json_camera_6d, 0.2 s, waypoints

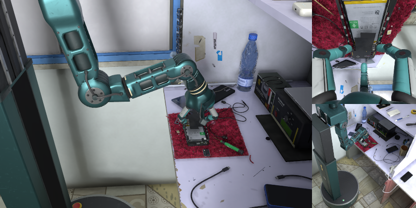R 139 37 1001, -2 51 86, -88 -41 23, 64, tips 0 -42 149, 38 22 151, -30 17 149. Camera 628, -2 -84 -54
{"arm": {"position": [0.139, 0.037, 1.001], "rotation": [-0.471, 0.755, -0.456, -0.882, -0.413, 0.228], "gripper": 0.064, "thumb": [0.000, -0.042, 0.149], "index": [0.038, 0.022, 0.151], "middle": [-0.030, 0.017, 0.149]}}

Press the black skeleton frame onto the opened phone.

{"arm": {"position": [0.132, 0.038, 1.003], "rotation": [-0.422, 0.767, -0.483, -0.905, -0.384, 0.182], "gripper": 0.049, "thumb": [0.000, -0.036, 0.148], "index": [0.030, 0.017, 0.150], "middle": [-0.030, 0.017, 0.149]}}
